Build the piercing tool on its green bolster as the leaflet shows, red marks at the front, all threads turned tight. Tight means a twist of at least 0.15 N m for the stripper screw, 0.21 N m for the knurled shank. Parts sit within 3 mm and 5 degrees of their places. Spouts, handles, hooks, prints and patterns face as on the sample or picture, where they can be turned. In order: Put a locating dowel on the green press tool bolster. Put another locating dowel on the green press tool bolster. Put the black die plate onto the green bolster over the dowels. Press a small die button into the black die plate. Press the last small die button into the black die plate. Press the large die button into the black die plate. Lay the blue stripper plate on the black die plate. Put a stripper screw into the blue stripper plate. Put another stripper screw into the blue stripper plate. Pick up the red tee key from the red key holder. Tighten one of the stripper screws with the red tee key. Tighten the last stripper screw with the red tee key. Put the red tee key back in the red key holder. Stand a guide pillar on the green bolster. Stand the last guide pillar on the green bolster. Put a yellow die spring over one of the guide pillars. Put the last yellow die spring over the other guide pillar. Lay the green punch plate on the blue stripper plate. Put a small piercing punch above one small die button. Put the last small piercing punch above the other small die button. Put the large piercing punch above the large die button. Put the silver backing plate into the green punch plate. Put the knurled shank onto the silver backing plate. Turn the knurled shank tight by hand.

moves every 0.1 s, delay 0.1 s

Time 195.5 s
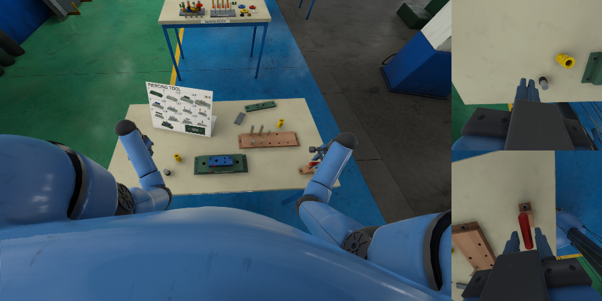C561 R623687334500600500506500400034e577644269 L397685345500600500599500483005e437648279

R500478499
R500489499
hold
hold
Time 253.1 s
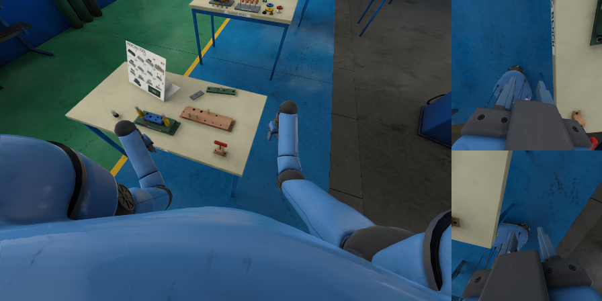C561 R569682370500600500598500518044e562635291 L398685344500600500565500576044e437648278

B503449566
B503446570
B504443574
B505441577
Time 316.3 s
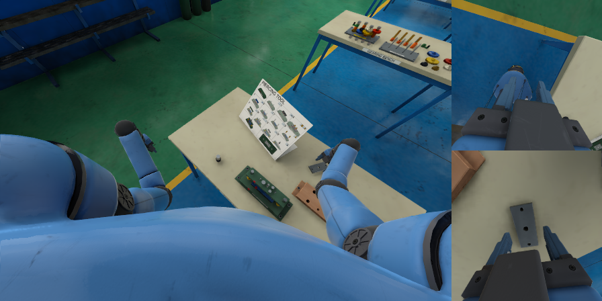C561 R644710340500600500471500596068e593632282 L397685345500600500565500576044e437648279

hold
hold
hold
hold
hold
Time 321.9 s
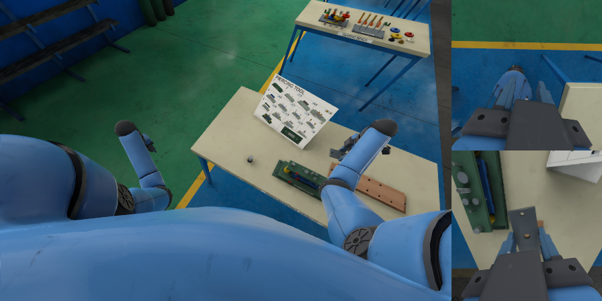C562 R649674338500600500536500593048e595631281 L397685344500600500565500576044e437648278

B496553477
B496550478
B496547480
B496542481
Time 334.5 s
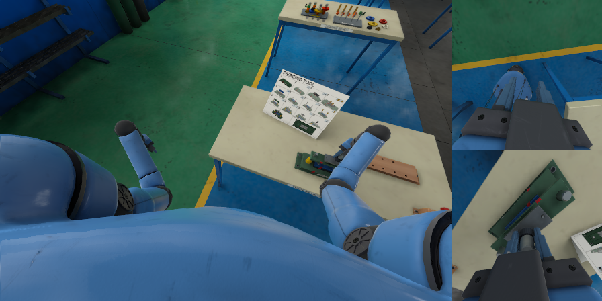C561 R651683338499600499444500583031e596631281 L397685344500600500565500576044e437648278

R501507500
hold
hold
R501502500500525500500
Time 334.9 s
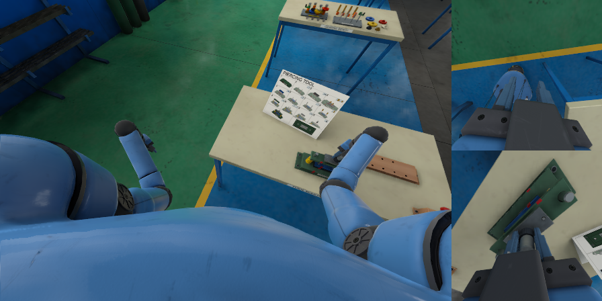C561 R651685338500600500444500583031e596631281 L398685345500600500565500576044e437648279

R501501500500549500500
R501501500500558500500
R501501500500559500500
R501501500501560500500
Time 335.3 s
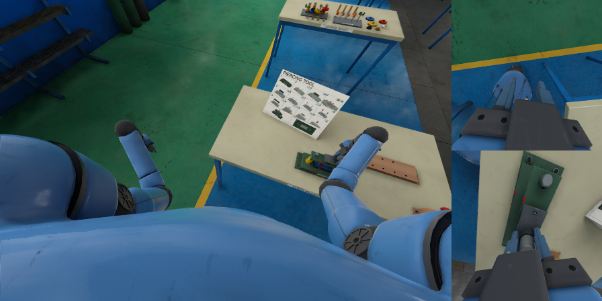C561 R651685338500600500499500600031e596632281 L397685345500600500565500576044e437648279

R501501500501560500500
R501501500501560501500
R501501500501559501500
R501501500501559500500
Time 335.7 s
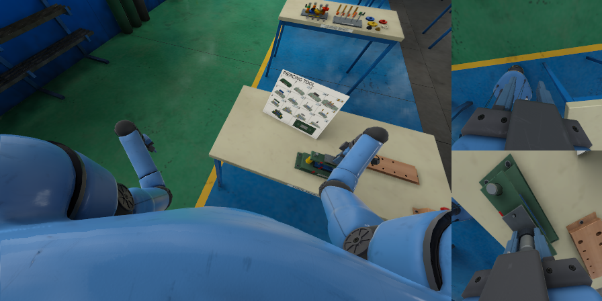C561 R651685338500600500578500563031e596632281 L397685345500600500565500576044e437648278

R501501500500560500500
R500501500500559500500
R500501500500558500500
R500501500500559500500
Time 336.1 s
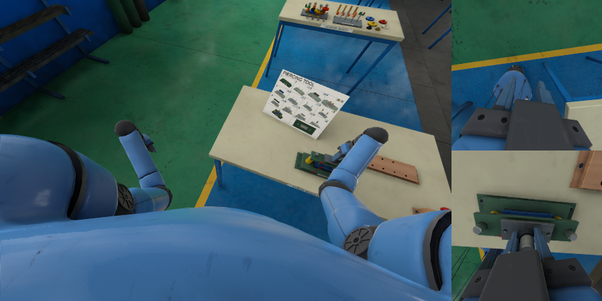C561 R651685338500600501598500479031e596632280 L397685345500600500565500576044e437648279

R500501500501559500500
R500501500501559500500
R500501501501559501500
R500501501501559501500
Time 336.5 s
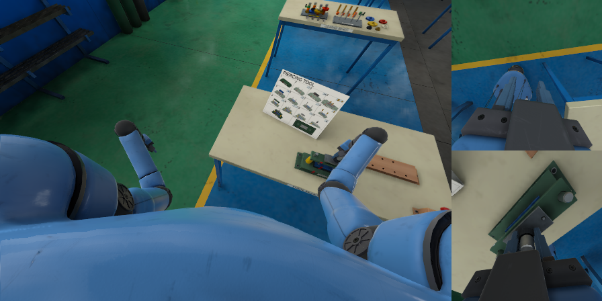C561 R651685338501600501545500411031e595633280 L397685344500600500565500576044e437648278

R500501501501559501500
R500501501501559501500
R500501501501559500500
R501501501501558500500
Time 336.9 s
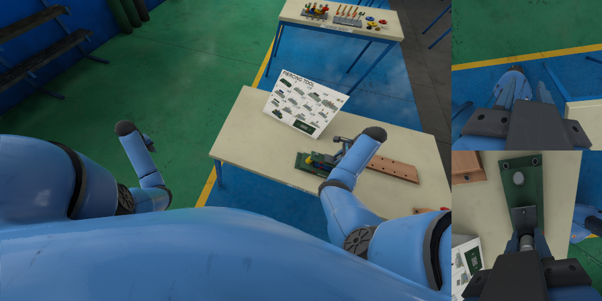C561 R651685338501600500459500409031e595632281 L397685345500600500565500576044e437648279

R501501501501559500500
R501501501501559500500
R501501501501555500500
R501501501501534499500
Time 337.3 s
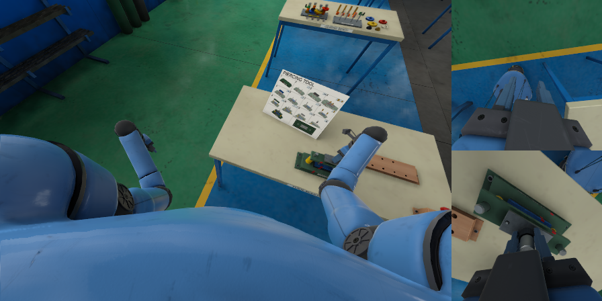C561 R651685338500600499403500475031e596632281 L397685345500600500565500576044e437648279

R501501501501512499500
hold
hold
R500500500500500500500
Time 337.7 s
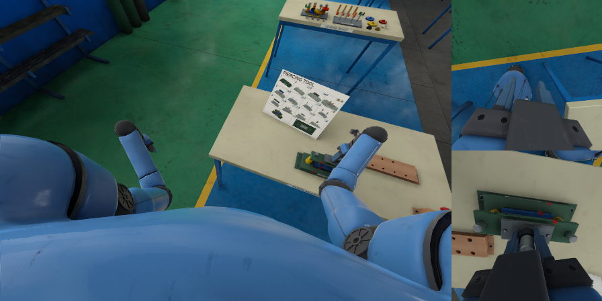C561 R651686338500600499400500506031e596632281 L397685345500600500565500576044e437648279

hold
hold
hold
R500499500
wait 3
R500499500500500500510
R501501500500499500509
R501501501
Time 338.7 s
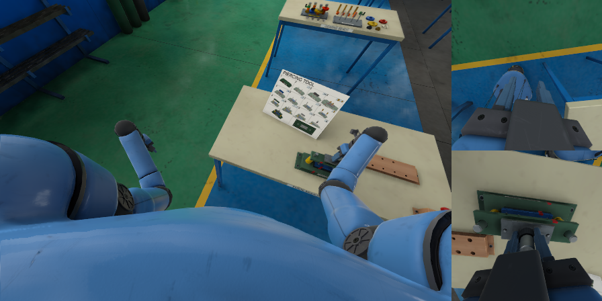C561 R651685338500600499400500506031e595632281 L397685344500600500565500576044e437648278

hold
R501501500500496500500
R501501500500476499500
R500500500500453499500
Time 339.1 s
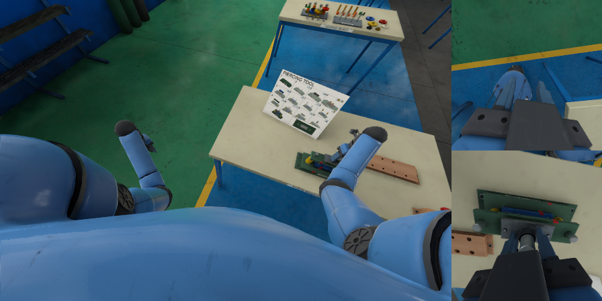C561 R651686338500600499400500502040e596632281 L397685344500600500565500576044e437648278

R499499499500443500500
R499499499500442500500
R499500499500442500500
R500500500500441500500
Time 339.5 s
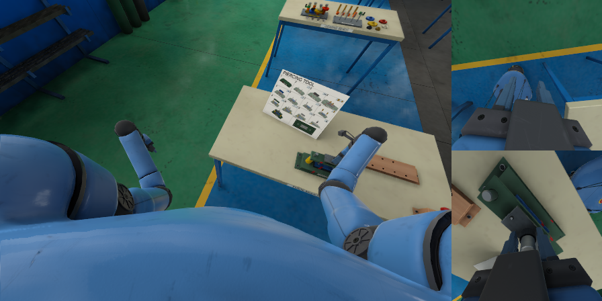C561 R651686338501600500428501431040e595632280 L397685344500600500565500576044e437648278

R500500500500441500500
R500500500500441499500
R500500499500441499500
R500499499499441500500
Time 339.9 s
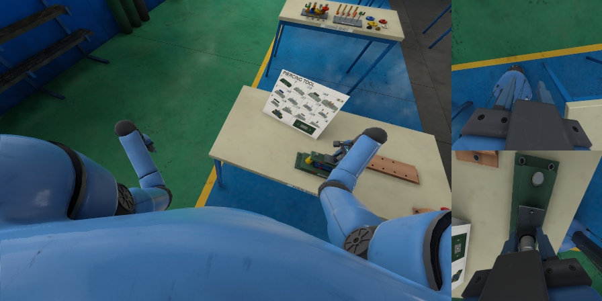C562 R651686338501600501508501400040e595633280 L397685344500600500565500576044e437648278

R500499500499442500500
R500499500500442500500
R500500500500441500500
R501500499500441499500
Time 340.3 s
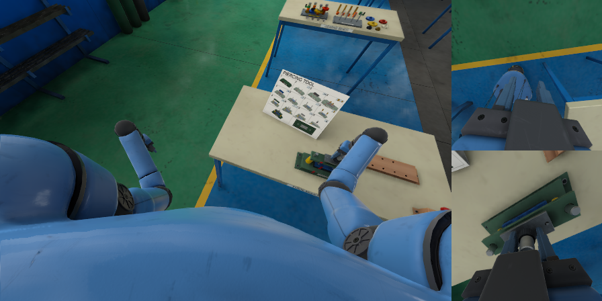C561 R651686338500600501583501444040e595632280 L397685344500600500565500576044e437648278

R501500499500441499500
R500500499500441500500
R500499500500442500500
R500500500500442499500
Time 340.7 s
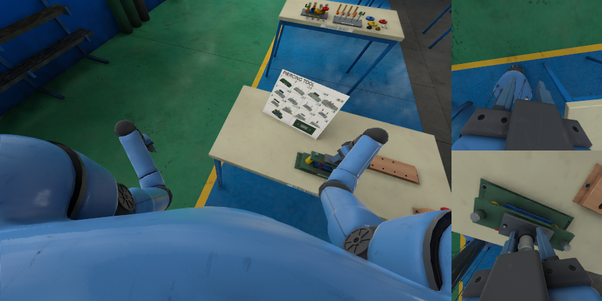C561 R651686338499600501595500530040e596632280 L397685344500600500565500576044e437648278

R500500500499441499500
R500500500499441499500
R500500500500441500500
R500500500500441500500
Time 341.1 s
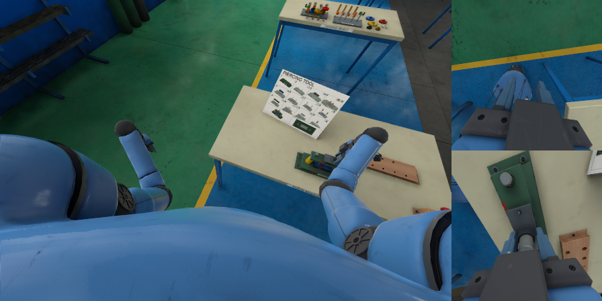C561 R651686338500600500537500593040e596632281 L397685344500600500565500576044e437648278

R500499500500441500500
R500499500500445500481
R500500500500466500500
R500500500500487500500
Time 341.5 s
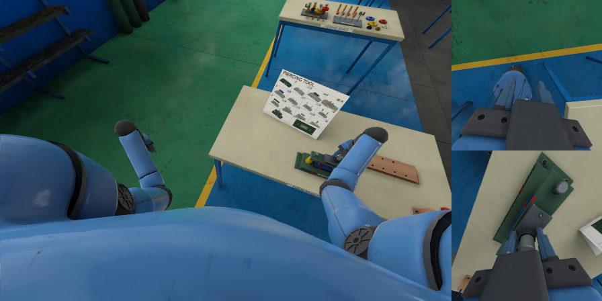C561 R651686338500600500453500588040e596631281 L397685344500600500565500576044e437648278

hold
R500499500500505500500
R500499500500526500500
R500499499500547500500
